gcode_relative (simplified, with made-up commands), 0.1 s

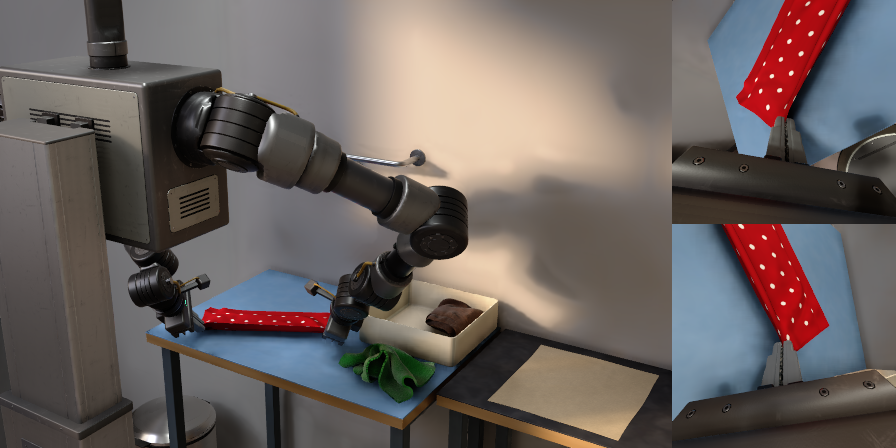R 483 -151 826, 46 56 -69, 77 13 62, 2. L 341 119 826, 69 7 -72, -55 -59 -59, 2. Base. Camera -900 -1088 1640, 79 53 -32, 55 -83 -1

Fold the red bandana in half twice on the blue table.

T1 G91 G1 X0.0 Y0.0 Z0.0 A0.0 B0.0 C0.0 S41.8
T2 G91 G1 X0.0 Y0.0 Z0.0 A0.0 B0.0 C0.0 S41.8
